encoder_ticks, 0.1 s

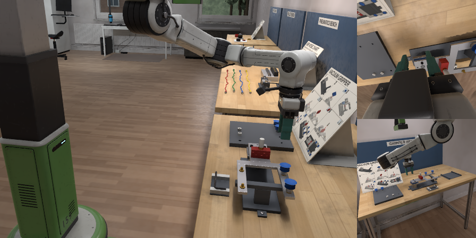R joints -63 67 90 101 -68 -94 -38, 763 60 135, 0 -1 -100, 0 -100 1, 48. Torso joints 541. Base. Camera 583 -906 528, -16 92 -36, 98 18 2
1337,2814,3073,3200,1275,979,1614,48,541,0,0,2048

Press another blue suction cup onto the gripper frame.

1273,2826,3078,3151,1268,1002,1720,48,541,0,0,2048
